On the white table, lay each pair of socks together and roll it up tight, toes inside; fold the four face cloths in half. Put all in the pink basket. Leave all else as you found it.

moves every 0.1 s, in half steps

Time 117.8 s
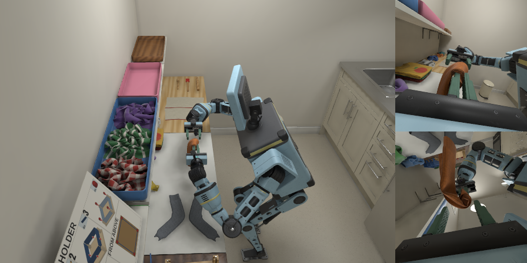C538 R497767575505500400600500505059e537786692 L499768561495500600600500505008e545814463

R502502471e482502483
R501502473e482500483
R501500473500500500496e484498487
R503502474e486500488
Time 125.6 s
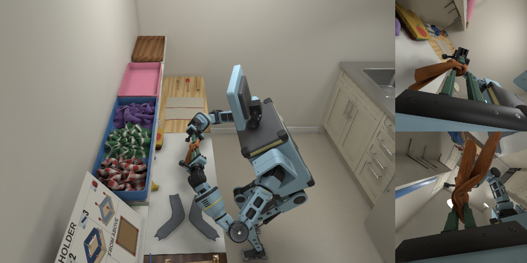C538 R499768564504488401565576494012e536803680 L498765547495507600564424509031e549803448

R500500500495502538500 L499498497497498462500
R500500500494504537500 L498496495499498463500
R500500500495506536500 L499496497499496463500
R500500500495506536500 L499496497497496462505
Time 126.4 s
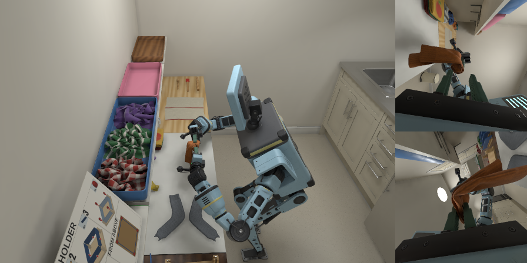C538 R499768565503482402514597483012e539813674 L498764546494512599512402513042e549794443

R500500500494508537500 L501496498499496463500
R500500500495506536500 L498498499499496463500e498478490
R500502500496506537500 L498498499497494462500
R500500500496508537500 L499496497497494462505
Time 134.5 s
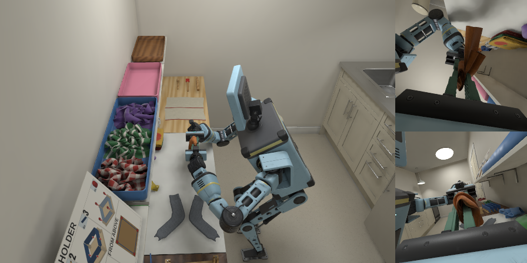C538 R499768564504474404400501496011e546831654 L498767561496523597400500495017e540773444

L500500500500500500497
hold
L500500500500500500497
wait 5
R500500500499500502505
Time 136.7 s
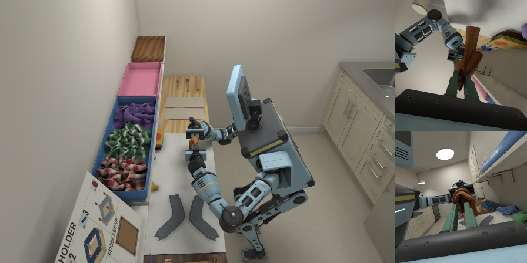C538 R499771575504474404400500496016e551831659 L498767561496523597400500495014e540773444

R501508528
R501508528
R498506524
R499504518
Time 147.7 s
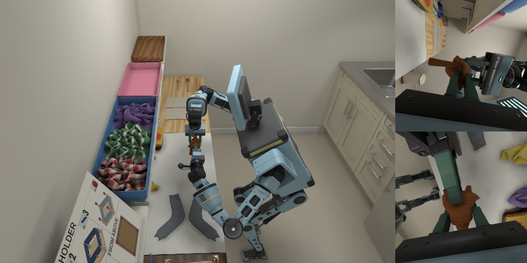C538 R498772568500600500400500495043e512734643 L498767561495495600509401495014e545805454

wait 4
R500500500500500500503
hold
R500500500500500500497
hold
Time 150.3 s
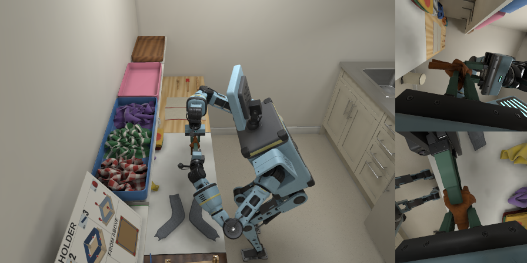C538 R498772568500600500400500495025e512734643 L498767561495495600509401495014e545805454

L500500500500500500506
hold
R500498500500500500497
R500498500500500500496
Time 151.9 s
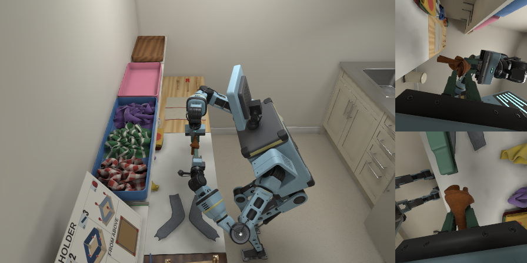C538 R498772568500600500400500495019e512734643 L499767549495495600509401495020e552806448

hold
hold
R502506513 L501502498496502507500
R504514527e505502532 L501502494492504514504
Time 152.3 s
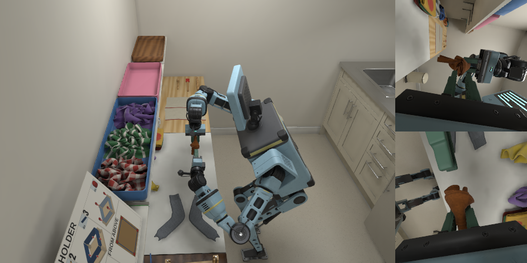C538 R499773569500600500400500495019e512734644 L499768548496497600513401497020e552806448

R506520544 L503504490489504521500
R507522551 L502506488489504526505
R508524557500502500500 L503506486487506529500
R508524557 L503506486485506528500
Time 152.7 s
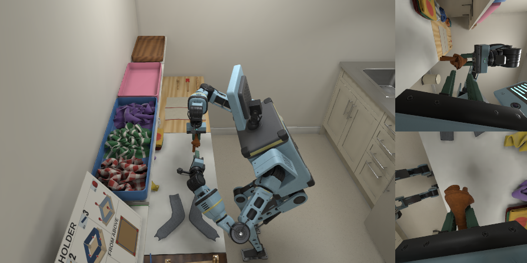C538 R500778581500600500400500495019e513737655 L500769546500506600532405506026e552804447

R506524556 L503506486485506528500
R507526554 L503506486485506528505
R507528554e521516554 L501506485485506528500
R506528556e524514553 L501506485485506528500e497480489
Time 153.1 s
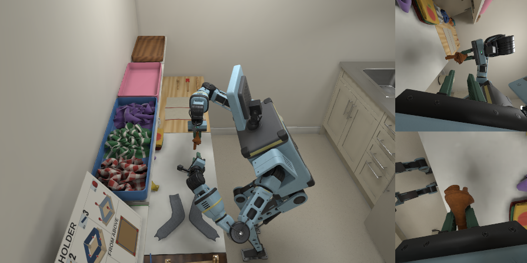C538 R501784593500600500400500495019e517741667 L500770542501517598551415514031e550801446

R506528556500500500500 L503506486485506528500
R506530553 L503506486485506528504
R506532553 L502508483485506528500
R506530553 L501506485485506528503
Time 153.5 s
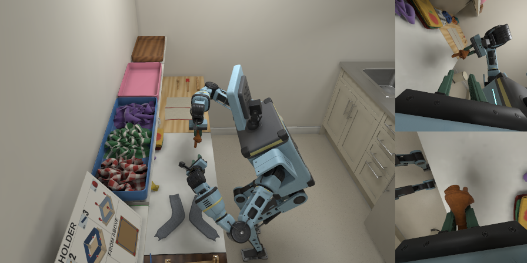C538 R502790605500600500400500495019e522746678 L501771539501529596569430521038e550797444

R507530554 L501504485485506528500
R506530553 L501506485485506528500
R506530553e537516545 L502506483485506528500
R506530553e540512544 L500508479485506528504
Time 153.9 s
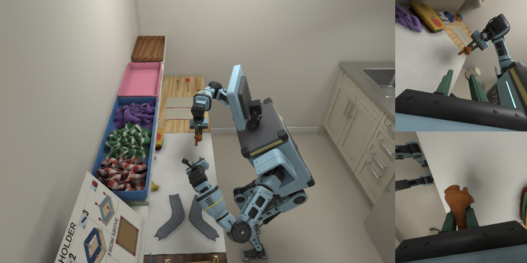C538 R503797616500600499400500495019e530750688 L501773535497540592582449524042e550795443

R506530553 L500514475480504521500
R506530553 L498518470475502514500
R505530555 L497522464469502511500
R505530555 L497524460469502511503
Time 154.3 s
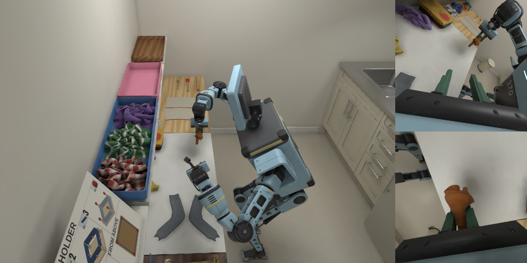C538 R504804628500600499400500495019e538755697 L501777528494557582588464531045e551790440

R506530553 L497524460470502509500
R508530552 L497524460468502508500
R506530553 L497524460468502508500
R506532553 L498524458468504510503
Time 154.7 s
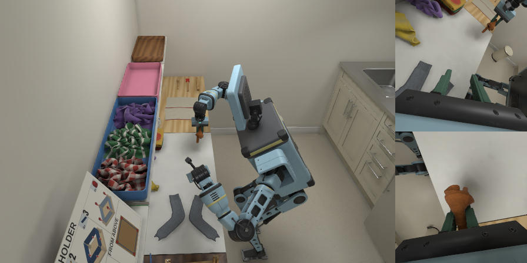C538 R506810640500600499400500495019e548759703 L500782519491573567590478537048e551785438

R507532551 L496524457468502510500
R507534551 L496524457468502508500
R507534551 L496522457470502509500
R506532548 L497520460470502509500
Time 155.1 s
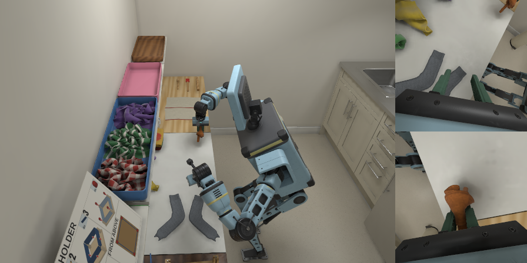C538 R507818651501600499400501495019e558762708 L499787510486586549592493539048e552781436

R506526540 L497516467476502507500
R504518527 L498512478484502505503
R501510514 L498506487492500502500
hold
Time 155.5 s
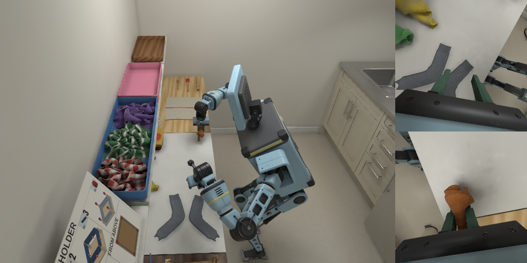C538 R507821656501600499400501495019e563763710 L499789506484590539592499539051e552780436

hold
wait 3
R496504500499502502500
R491508500
R489514499
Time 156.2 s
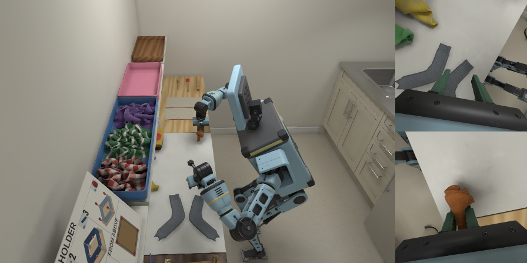C538 R507822656500600499400500496019e563763710 L499789506484591539592499539051e552779436

R485516499502500501500
R484518500
R484518500
R482516499
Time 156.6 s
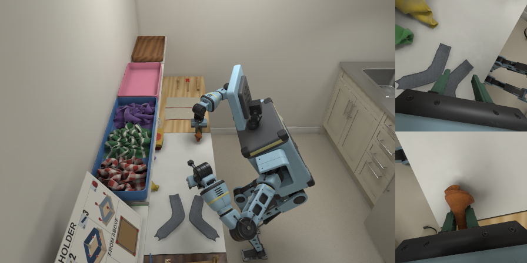C538 R503826656500600500400500496019e560764709 L499789506484591539592499539051e552779436

R480514499
R480514499e481498492
R480512499e483498493
R480510499e485498494
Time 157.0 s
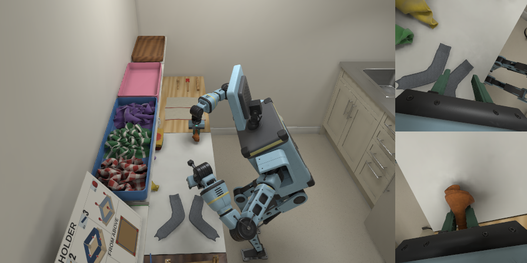C538 R499829655500600500400500496019e556764707 L499789506484591539592499539051e552780436

R479510500
R482506499
R489506499
hold
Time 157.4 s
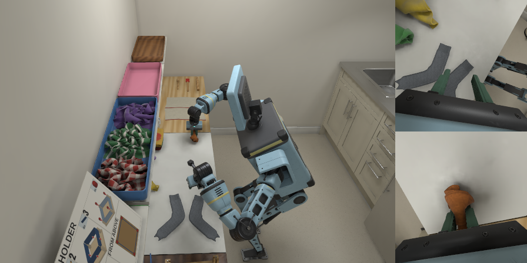C538 R495831655500600500400500496019e553764706 L499789506484591539592499539051e552780436

R497500501
hold
R500500500
hold
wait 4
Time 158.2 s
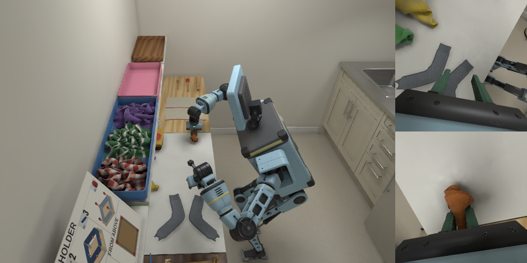C538 R495831655499600500400499496019e553764706 L499789506484590539592499539051e552780436

R500500500500500500511
hold
hold
hold
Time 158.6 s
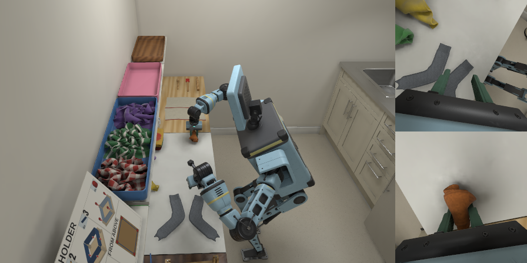C538 R495831655499600500400499496030e553764706 L499789506484591539592499539051e552780436

R500500500500500500510
hold
R500500500500500500510
hold
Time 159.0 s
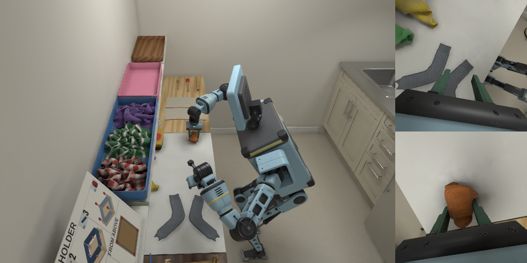C538 R495831655499600500400499496050e553764706 L499789506484591539592499539051e552780436

hold
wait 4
R500500500500500500505
hold
hold
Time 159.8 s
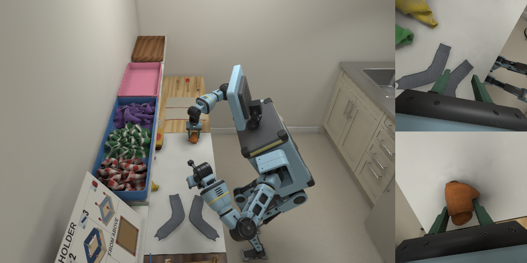C538 R495831655499600500400499496055e553764706 L499789506484590539592499539051e552780436

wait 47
R500500500500500500504
hold
hold
hold
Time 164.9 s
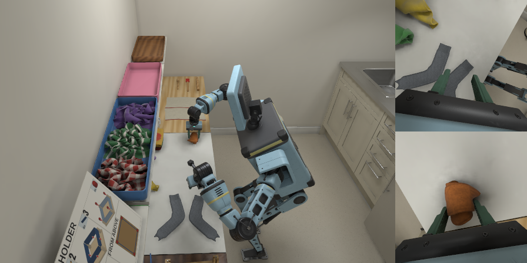C538 R495831655499600500400499496059e553764706 L499789506484591539592499539051e552780436

R500500500500500500504
hold
R500500500500500500505
hold
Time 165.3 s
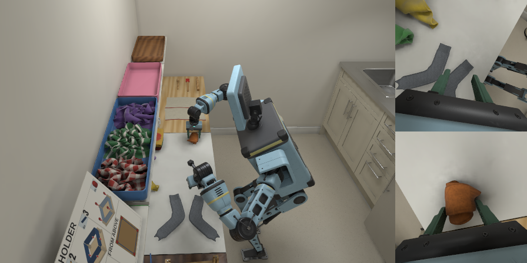C538 R495831655499600500400499496068e553764706 L499789506484591539592499539051e552780436

hold
hold
R500500500500500500504
hold
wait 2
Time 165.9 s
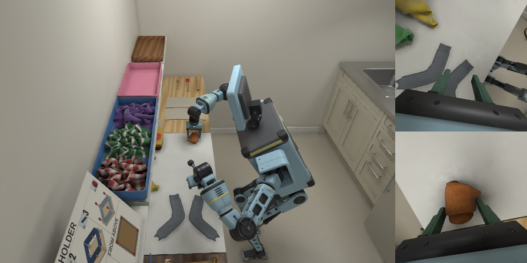C538 R495831655499600500400499496072e553764706 L499789506484590539592499539051e552780436

R500500500500500500497
R497500501
R497500501500500500497
hold
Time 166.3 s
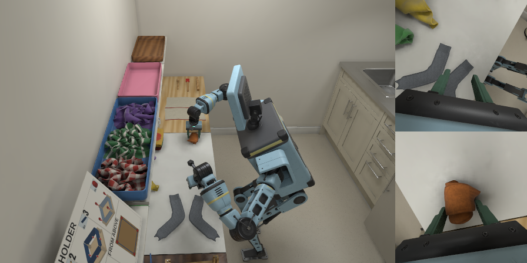C538 R495831655499600500400499496066e553764706 L499789506484591539592499539051e552780436

R498500499500500500497
hold
R498498499498500499497
hold
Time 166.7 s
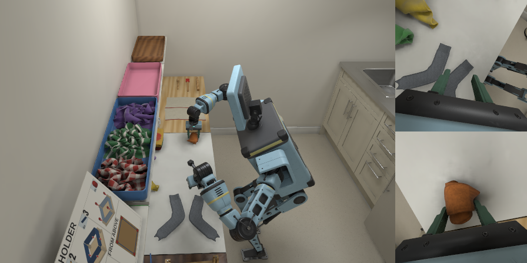C538 R495830655500600499400500496060e553764706 L499789506484590539592499539051e552780436

R500498500500500500497
hold
R500500500500500500497
hold
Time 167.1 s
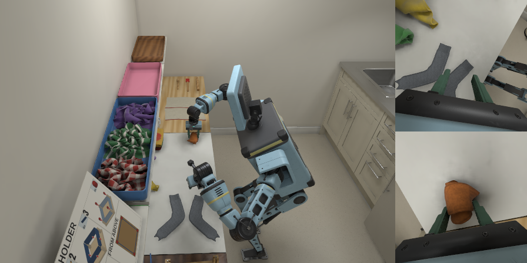C538 R495830655500600500400500496054e553764706 L499789506484590539592499539051e552780436

R500500500500500500497
hold
R500500500500500500497
hold
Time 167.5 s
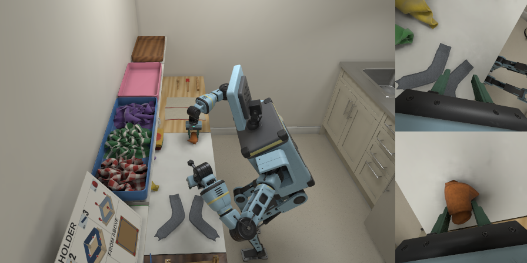C538 R495830655500600500400500496048e553764706 L499789506484590539592499539051e552780436

R500500500500500500497
hold
R500500500500500500497
hold
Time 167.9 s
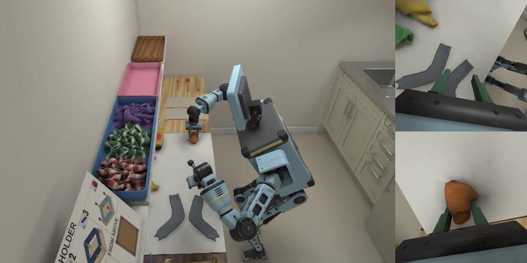C538 R495830655500600500400500496042e553764706 L499789506484591539592499539051e552780436

hold
R500500500500500500497
hold
R500500500500500500497
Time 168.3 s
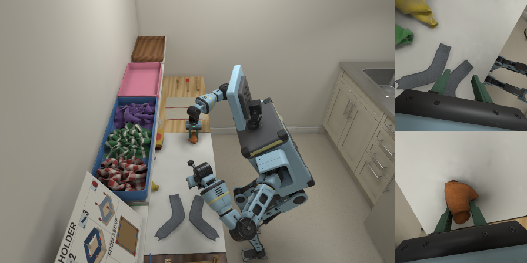C538 R495830655500600500400500496036e553764706 L499789506484590539592499539051e552780436

hold
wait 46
R500500500500500500497
R500498500500500500496
R500498500500500500509
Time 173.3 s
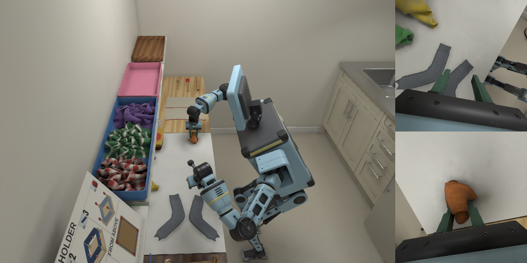C538 R495830655500600500400500496032e553764706 L499789506484590539592499539051e552780436

hold
R500500500500500500497
hold
hold
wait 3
